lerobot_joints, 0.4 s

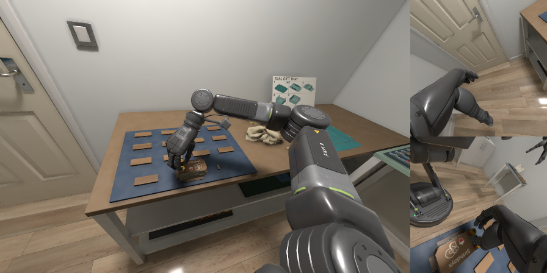R joints 112 61 -98 104 130 -75 -67, 427 -216 94, 0 0 -100, -26 97 0, 20, tips 15 29 124, 23 64 125, 6 64 125, -10 40 66, -21 39 60. L joints 133 85 -78 105 92 -98 20, 404 449 289, 0 0 -100, -100 0 0, 96, tips 15 12 123, 21 -106 124, 4 -106 125, -13 -107 122, -28 -104 102. Torso joints 176. Base. Head -38 30. Camera 152 -55 469, 59 -53 -61, -60 -79 11
{"right_j1.pos": 112.1, "right_j2.pos": 61.4, "right_j3.pos": -97.9, "right_j4.pos": 103.9, "right_j5.pos": 130.0, "right_j6.pos": -75.2, "right_j7.pos": -67.0, "right_grip.pos": 21, "right_thumb_x.pos": 14.7, "right_thumb_y.pos": 29.2, "right_thumb_z.pos": 124.2, "right_index_x.pos": 23.4, "right_index_y.pos": 64.4, "right_index_z.pos": 125.1, "right_middle_x.pos": 6.4, "right_middle_y.pos": 64.5, "right_middle_z.pos": 125.1, "right_ring_x.pos": -9.7, "right_ring_y.pos": 39.8, "right_ring_z.pos": 66.1, "right_little_x.pos": -20.9, "right_little_y.pos": 39.3, "right_little_z.pos": 59.8, "left_j1.pos": 133.2, "left_j2.pos": 85.1, "left_j3.pos": -77.5, "left_j4.pos": 105.1, "left_j5.pos": 92.0, "left_j6.pos": -98.5, "left_j7.pos": 20.1, "left_grip.pos": 100, "left_thumb_x.pos": 15.1, "left_thumb_y.pos": 12.0, "left_thumb_z.pos": 123.1, "left_index_x.pos": 21.1, "left_index_y.pos": -105.7, "left_index_z.pos": 124.2, "left_middle_x.pos": 4.0, "left_middle_y.pos": -106.2, "left_middle_z.pos": 125.3, "left_ring_x.pos": -12.5, "left_ring_y.pos": -106.9, "left_ring_z.pos": 121.5, "left_little_x.pos": -28.1, "left_little_y.pos": -104.4, "left_little_z.pos": 102.2, "t1.pos": 175.8, "forward.pos": 0.0, "left.pos": 0.0, "turn_left.pos": 0.0, "pan.pos": -37.7, "tilt.pos": 30.2}

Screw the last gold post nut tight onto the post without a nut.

{"right_j1.pos": 109.8, "right_j2.pos": 43.7, "right_j3.pos": -96.9, "right_j4.pos": 90.4, "right_j5.pos": 131.0, "right_j6.pos": -105.7, "right_j7.pos": -112.3, "right_grip.pos": 21, "right_thumb_x.pos": 14.8, "right_thumb_y.pos": 29.6, "right_thumb_z.pos": 124.3, "right_index_x.pos": 23.3, "right_index_y.pos": 64.3, "right_index_z.pos": 125.1, "right_middle_x.pos": 6.4, "right_middle_y.pos": 64.0, "right_middle_z.pos": 125.1, "right_ring_x.pos": -9.7, "right_ring_y.pos": 39.7, "right_ring_z.pos": 66.0, "right_little_x.pos": -20.6, "right_little_y.pos": 39.3, "right_little_z.pos": 60.0, "left_j1.pos": 133.1, "left_j2.pos": 85.2, "left_j3.pos": -77.6, "left_j4.pos": 105.2, "left_j5.pos": 92.0, "left_j6.pos": -98.4, "left_j7.pos": 20.1, "left_grip.pos": 100, "left_thumb_x.pos": 15.1, "left_thumb_y.pos": 12.0, "left_thumb_z.pos": 123.1, "left_index_x.pos": 21.1, "left_index_y.pos": -105.7, "left_index_z.pos": 124.2, "left_middle_x.pos": 4.0, "left_middle_y.pos": -106.2, "left_middle_z.pos": 125.3, "left_ring_x.pos": -12.5, "left_ring_y.pos": -106.9, "left_ring_z.pos": 121.5, "left_little_x.pos": -28.1, "left_little_y.pos": -104.4, "left_little_z.pos": 102.2, "t1.pos": 176.5, "forward.pos": 0.0, "left.pos": 0.0, "turn_left.pos": 0.0, "pan.pos": -37.6, "tilt.pos": 30.2}
